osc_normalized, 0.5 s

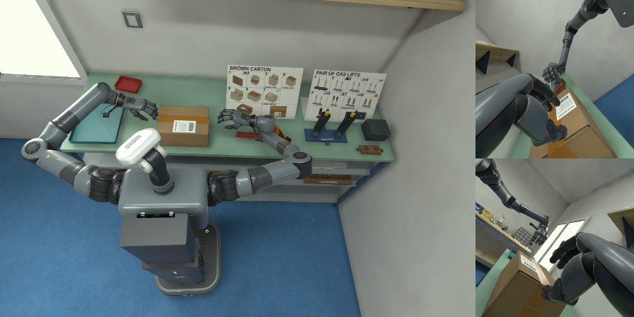R 500 -214 994, 16 75 -64, 11 63 77, 42, tips 17 18 123, 26 76 125, 6 76 125, -15 77 121. L 507 146 1022, -3 -46 -89, 6 88 -46, 36, tips 17 -20 123, 26 -73 125, 6 -73 125, -15 -73 121. Base. Camera -305 -168 2044, 49 -9 -86, -4 -100 8

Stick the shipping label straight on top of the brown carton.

[0.000, 0.000, 0.000, 0.000, 0.000, 0.000, 0.12, 0.000, 0.000, 0.000, 0.000, 0.000, 0.000, 0.000, 0.000, 0.000, 0.000, 0.000, 0.000, -0.073, 0.437, 0.062, 0.000, 0.000, 0.000, 0.24, 0.000, 0.000, 0.000, 0.000, 0.000, 0.000, 0.000, 0.000, 0.000, 0.000, 0.000, 0.000, 0.000, 0.000, 0.000]
